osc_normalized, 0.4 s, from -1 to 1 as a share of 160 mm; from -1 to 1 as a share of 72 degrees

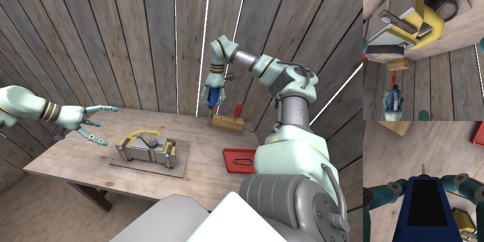R 438 -525 243, -1 1 -100, -58 82 1, 40, tips 0 -28 146, 30 14 146, -18 16 145. L 598 -41 224, 0 -71 -71, 86 36 -36, 142, tips 0 82 147, 71 -41 146, -71 -41 146. Base. Head -38 38. Camera 94 -56 558, 62 -48 -62, -61 -79 0

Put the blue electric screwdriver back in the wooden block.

[0.008, -0.556, -0.140, -0.004, 0.001, -0.225, 0.64, 0.000, 0.000, 0.000, 0.000, 0.000, 0.000, 0.000, 0.000, 0.000, 0.000, 0.000, 0.000, 0.000, 0.000, 0.000, -1.00, 0.000, 0.000, 0.000, 0.000, 0.000, 0.000, 0.000, 0.000, 0.000, 0.000, 0.000, 0.000, 0.000, 0.000]
